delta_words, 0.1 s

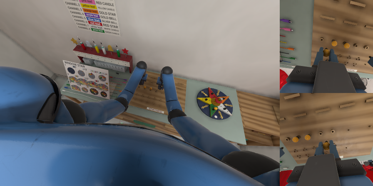R 188 763 441, 0 100 0, 96 0 -26, 22. L 14 765 492, 0 100 1, 96 0 -27, 22. Base. Camera 881, 0 89 45, 100 0 0

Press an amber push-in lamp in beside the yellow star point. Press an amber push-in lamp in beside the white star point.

R right 31 up 22 near 28 cw 1 close 22 L right 30 up 25 near 23 tipaway 0 close 22 B500500500
